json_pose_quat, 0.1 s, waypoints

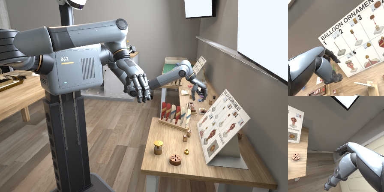R 504 38 383, 0 0 -100, 100 0 0, 96, tips 17 -13 122, 29 106 123, 6 107 125, -18 107 121. L 440 628 201, 0 -2 -100, -71 -71 1, 22, tips 16 -20 124, 26 -73 125, 6 -44 75, -13 -40 67. Base. Camera 1040 -440 632, -67 66 -34, 69 72 2
{"right": {"position": [0.504, 0.038, 0.383], "rotation": [0.000, 0.707, 0.707, -0.001], "gripper": 0.096, "thumb": [0.017, -0.013, 0.122], "index": [0.029, 0.106, 0.123], "middle": [0.006, 0.107, 0.125], "ring": [-0.018, 0.107, 0.121]}, "left": {"position": [0.440, 0.628, 0.201], "rotation": [0.008, 0.924, -0.383, 0.004], "gripper": 0.022, "thumb": [0.016, -0.020, 0.124], "index": [0.026, -0.073, 0.125], "middle": [0.006, -0.044, 0.075], "ring": [-0.013, -0.040, 0.067]}, "base": [0.000, 0.000, 0.000]}

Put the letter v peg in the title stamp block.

{"left": {"position": [0.484, 0.562, 0.197], "rotation": [0.000, 0.920, -0.392, -0.005], "thumb": [0.016, -0.019, 0.124], "middle": [0.006, -0.044, 0.074]}, "base": [-0.001, 0.000, 0.001]}
